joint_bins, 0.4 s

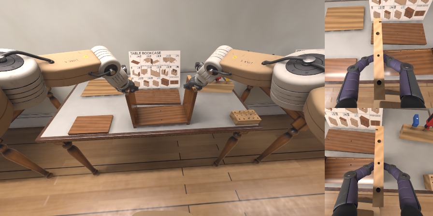R joints 98 4 -118 46 -44 -3 -135, 687 -164 245, 64 5 -77, 7 -100 0, 10, tips 0 -14 145, 0 12 146. L joints 98 8 -111 56 -53 -16 -126, 660 177 245, 64 5 -77, 8 -100 0, 10, tips 0 14 145, 0 -13 146. Torso joints 566. Base. Head 0 44. Camera 104 0 659, 72 0 -70, 0 -100 0

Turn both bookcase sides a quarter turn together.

128 127 128 125 127 130 127 31 128 94 149 128 171 164 128 128 128 128 128 128 128 31 128 162 149 128 85 163 128 128 128 128 128 128
